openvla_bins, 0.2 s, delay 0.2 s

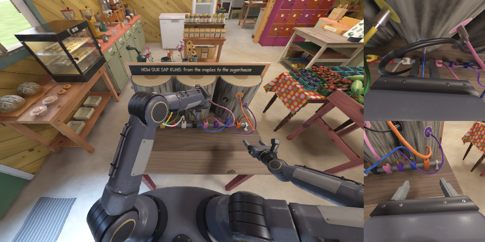R 408 120 697, 5 -35 94, 100 4 -4, 80. L 100 -82 807, 2 18 98, 100 0 -2, 23. Base. Head 0 50. Camera 772, 0 -64 -77

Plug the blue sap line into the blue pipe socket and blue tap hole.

128 128 128 128 128 128 186 127 144 110 128 128 128 53 128 128 128 128 128
